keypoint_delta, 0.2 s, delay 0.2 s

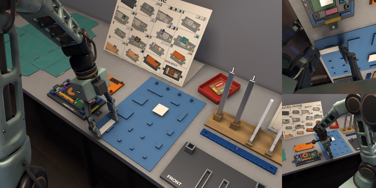R -107 640 545, 22 96 -17, 61 0 79, 70. Base. Camera 671, 1 68 73, 100 -1 0

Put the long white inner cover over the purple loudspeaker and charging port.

R500500500509500511491500489 B500500500
